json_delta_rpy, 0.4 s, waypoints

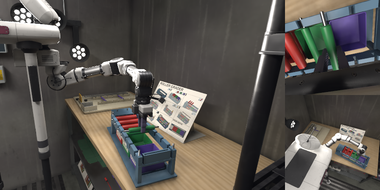R 498 -531 156, 0 -1 -100, -17 -98 1, 21. Base. Camera 95 -1160 516, 52 81 -27, 85 -53 4

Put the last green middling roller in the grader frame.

{"arm": {"position": {"x": 3.3, "y": -0.1, "z": -17.5}, "grip": 0.00}, "base": {"forward": -0.1, "left": -0.1, "turn_left": 0.0}}
